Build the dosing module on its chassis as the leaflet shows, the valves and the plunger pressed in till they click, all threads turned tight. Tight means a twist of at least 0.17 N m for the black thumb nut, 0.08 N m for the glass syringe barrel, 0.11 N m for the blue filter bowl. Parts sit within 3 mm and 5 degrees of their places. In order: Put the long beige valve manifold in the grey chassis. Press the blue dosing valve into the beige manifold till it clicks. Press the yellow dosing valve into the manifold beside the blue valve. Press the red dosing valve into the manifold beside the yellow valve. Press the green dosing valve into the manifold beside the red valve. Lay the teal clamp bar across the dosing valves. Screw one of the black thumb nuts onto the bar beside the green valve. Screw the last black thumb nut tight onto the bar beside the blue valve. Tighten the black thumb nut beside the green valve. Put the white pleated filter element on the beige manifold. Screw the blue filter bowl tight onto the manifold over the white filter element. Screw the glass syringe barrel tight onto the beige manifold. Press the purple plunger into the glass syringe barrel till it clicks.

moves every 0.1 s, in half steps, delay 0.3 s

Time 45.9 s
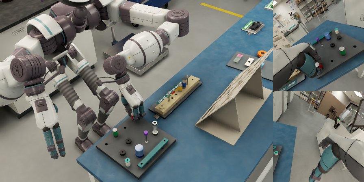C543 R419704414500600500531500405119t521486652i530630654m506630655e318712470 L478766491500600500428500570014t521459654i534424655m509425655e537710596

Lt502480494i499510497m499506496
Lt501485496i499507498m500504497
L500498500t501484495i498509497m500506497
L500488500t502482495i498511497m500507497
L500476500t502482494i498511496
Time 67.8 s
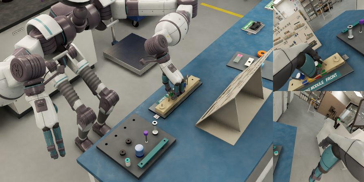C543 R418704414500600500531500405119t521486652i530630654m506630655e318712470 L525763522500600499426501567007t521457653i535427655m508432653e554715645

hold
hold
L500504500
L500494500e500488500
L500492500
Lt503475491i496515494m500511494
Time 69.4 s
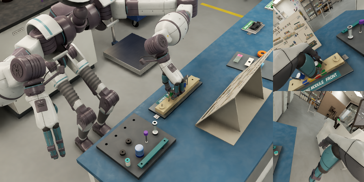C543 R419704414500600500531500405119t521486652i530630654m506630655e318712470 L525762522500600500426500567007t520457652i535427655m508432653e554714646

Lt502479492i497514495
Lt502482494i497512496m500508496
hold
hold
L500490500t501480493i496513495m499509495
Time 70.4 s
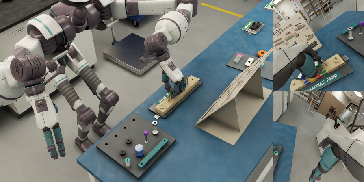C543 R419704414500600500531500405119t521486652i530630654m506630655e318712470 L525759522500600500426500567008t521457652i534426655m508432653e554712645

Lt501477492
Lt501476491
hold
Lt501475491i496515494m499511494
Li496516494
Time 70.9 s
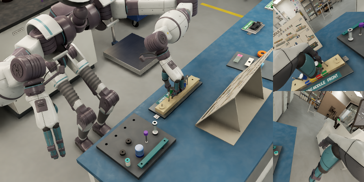C543 R419704414500600500531500405119t521486652i530630654m506630655e318712470 L525758522500600500426500567008t521457653i535427655m509432653e554712645

Lt502474490m499512494
Lt502473490
L502502500
L504506502
L504510502
L500510500
L500510500
L500510500
L500506502
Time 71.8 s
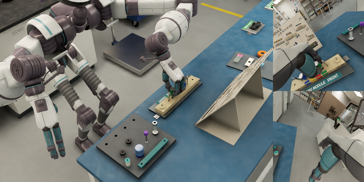C543 R419704414500600500531500405119t521486652i530630654m506630655e318712470 L526760522500600500426500567007t521457653i535427655m509432653e554713646

hold
hold
hold
L500506500t502469487i496518493m498514492
L500510500m498515492
L500514500t502467486i495520492m499516491
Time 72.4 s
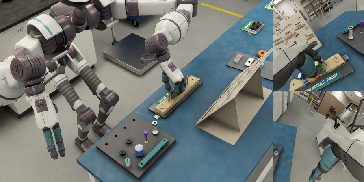C543 R419704414500600500531500405119t521486652i530630654m506630655e318712470 L526761522500600500426500567007t521457653i535427655m509432653e554714646

L500514502m500515493
L500516502
L500518500e500502500
L500522500
L500524500
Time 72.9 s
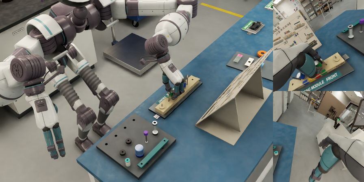C543 R419704414500600500531500405119t521486652i530630654m506630655e318712470 L526763522500600499426501567005t522456652i536426655m509435652e554715646

L500524500
Lt504466485m498512494
L500518500
hold
Lt504474490i496516494m500509495
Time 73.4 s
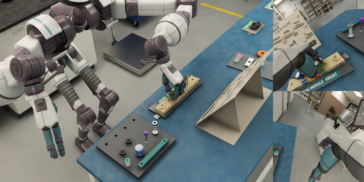C543 R418704414500600500531500405119t521486652i530630654m506630655e318712470 L525764522501600499426501567005t521456652i535426655m508435652e554715646

L502508502t501491498i499505499m500503499
L502500500t500501500i501500500m501500500
L502498500t500501500i500499500m500499500
hold
Lt500500499i499499500m500498500
Lt500502499i499498499m500496500
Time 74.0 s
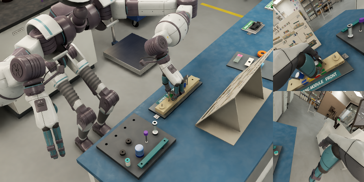C543 R419704414500600500531500405119t521486652i530630654m506630655e318712470 L526764522500600500426500567008t521458653i536425656m508435652e554715646

L498494500t500507500i499495499m500488501
L498488498t500508501i499494499m500484502
L496484496t500505501i498496499m500483502
L496486496t500501501i499499500m500493502
Li499502500m501500501
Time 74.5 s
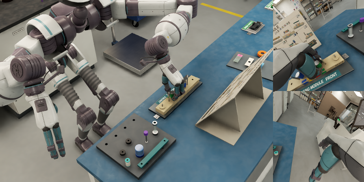C543 R419704414500600500531500405119t521486652i530630654m506630655e318712470 L525764522500600500426500567018t521462652i535420655m508427652e554715646

L500496500m501503500
Lm500503500
hold
hold
L500500498t500498500i500501500m500502500
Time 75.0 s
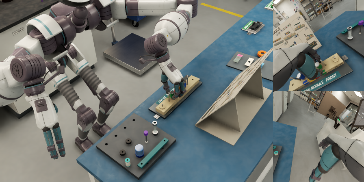C543 R419704414500600500531500405119t521486652i530630654m506630655e318712470 L525761521500600500426500567025t521465653i533419654m509419654e554714645

L500502498t500495500i500504500m500505500
L500502498m500505500
Lt500495500i500504500m500505500
Lt500496500i500504500m500505500
L500500500t500496500i500504500m500500499
Lt500497499i500501500m500502499
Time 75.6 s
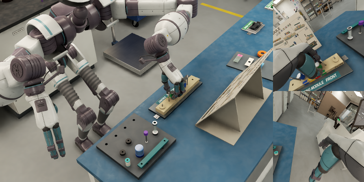C543 R419704414500600500531500405119t521486652i530630654m506630655e318712470 L525761521500600500426500567016t521460653i534423654m509424655e554714645

Lt501489496i499504498m500506497
Lt502483494i499507497m500509497
Lt502483494i499508497
Lm499509497
hold
hold
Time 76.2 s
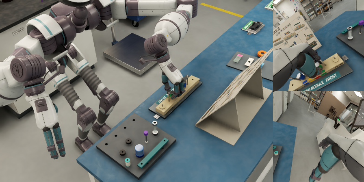C543 R419704414500600500531500405119t521486652i530630654m506630655e318712470 L525761521500600500426500567011t522457653i534425654m509426654e554714645

L500498502
hold
L502500502
hold
L500498502
hold
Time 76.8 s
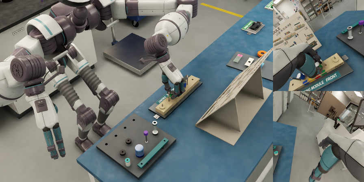C543 R419704414500600500531500405119t521486652i530630654m506630655e318712470 L525761521500600500426500567010t522456652i534425654m508427654e554714645

hold
hold
hold
L502498502
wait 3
L500502500t501483494i498510497
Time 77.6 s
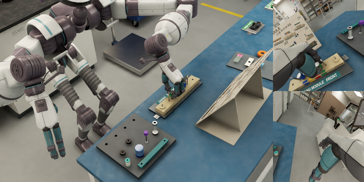C543 R419704414500600500531500405119t521486652i530630654m506630655e318712470 L525761522500600500426500567010t522456652i534425654m508427654e554714645

L500508500m500508496
L500512500
L500518500t501480493i498511496m500509495e500500500
L500522500t502477492i497512496m500510495
L500526500t502475490i497513495m499511495
L500526500
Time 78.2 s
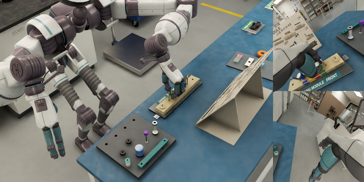C543 R418704414500600500531500405119t521486652i530630654m506630655e318712470 L525762522500600499426501567009t522456652i534426654m509427654e554714646

Lt503474490i498512496m499512495
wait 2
L500508500
L500492500
L500490500
L500492500t503477492i498512496m500511495
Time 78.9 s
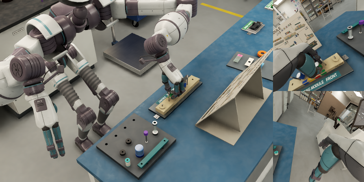C543 R418704414500600500531500405119t521486652i530630654m506630655e318712470 L525762522501600499426501567009t521456652i534426654m508428653e554714646

Lt503476491
Lt503475490i497513495m500512494
hold
hold
L500494500
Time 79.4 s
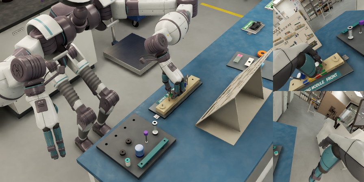C543 R419704414500600500531500405119t521486652i530630654m506630655e318712470 L525761522500600500426500567009t522455652i535425654m508427654e554714646

L500492500
hold
L498494500
hold
hold
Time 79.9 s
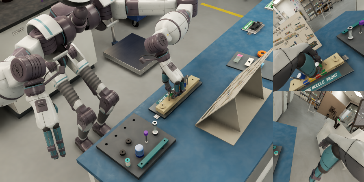C543 R419704414500600500531500405119t521486652i530630654m506630655e318712470 L525761522500600500426500567009t522455652i534425654m508427654e554713646

hold
L498502502
L496506502t501481493i498510497m500509496
L496506500t500494498i499504499m500503499
Lt500501500i500499500m500499500
hold
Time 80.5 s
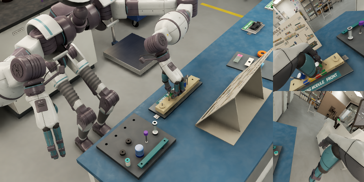C543 R419704414500600500531500405119t521486652i530630654m506630655e318712470 L525761522500600500426500567009t522455652i534424654m508427654e554714645

Lt500501500i500499500m500499500
hold
Lt500503500i500498500m500497500
Lt500509500i499493500m500492500
Lt500511500i499489499m501488499
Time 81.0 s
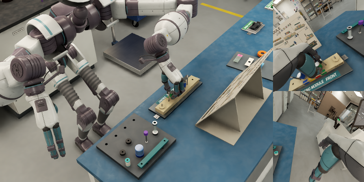C543 R419704414500600500531500405119t521486652i530630654m506630655e318712470 L525761522500600500426500567013t522457653i534422655m508425655e554714645

Li500492500m501491500
Li500498500m501496500
Lt500501501i500502501m500500501
Li500503500m500501500
Li500502500
